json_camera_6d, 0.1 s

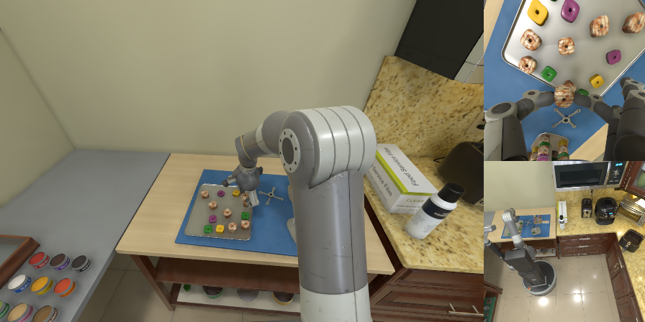R 15 152 856, -4 72 69, -43 -63 64, 30, tips 0 -28 158, 30 106 170, 0 25 160, -30 106 171. Base. Head -2 39. Camera 754, 0 -78 -63
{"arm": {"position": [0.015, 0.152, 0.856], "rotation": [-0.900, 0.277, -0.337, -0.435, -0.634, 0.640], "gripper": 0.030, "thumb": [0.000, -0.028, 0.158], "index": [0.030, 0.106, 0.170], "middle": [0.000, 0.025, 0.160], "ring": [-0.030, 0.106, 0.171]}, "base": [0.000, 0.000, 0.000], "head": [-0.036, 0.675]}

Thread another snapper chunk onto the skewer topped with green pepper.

{"arm": {"position": [0.052, 0.146, 0.821], "rotation": [-0.860, 0.320, -0.398, -0.509, -0.603, 0.615], "gripper": 0.015, "thumb": [0.000, -0.026, 0.157], "index": [0.030, 0.100, 0.174], "middle": [0.000, 0.021, 0.158], "ring": [-0.030, 0.102, 0.173]}, "base": [0.000, 0.000, 0.000], "head": [-0.036, 0.675]}
